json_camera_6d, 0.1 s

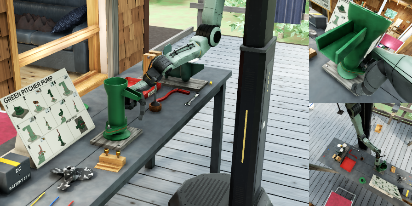R -105 54 2182, -7 98 16, -96 -11 25, 46, tips 20 12 147, 20 100 148, 8 53 89, -13 48 79. Base. Camera 1761, 1 -92 -38
{"arm": {"position": [-0.105, 0.054, 2.182], "rotation": [-0.260, 0.136, -0.956, -0.963, -0.107, 0.246], "gripper": 0.046, "thumb": [0.020, 0.012, 0.147], "index": [0.020, 0.100, 0.148], "middle": [0.008, 0.053, 0.089], "ring": [-0.013, 0.048, 0.079]}, "base": [0.000, 0.000, 0.000]}

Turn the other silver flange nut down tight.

{"arm": {"position": [-0.100, 0.052, 2.188], "rotation": [-0.259, 0.134, -0.957, -0.963, -0.106, 0.246], "gripper": 0.045, "thumb": [0.019, 0.012, 0.147], "index": [0.020, 0.100, 0.148], "middle": [0.008, 0.053, 0.090], "ring": [-0.013, 0.048, 0.079]}, "base": [0.000, 0.000, 0.000]}
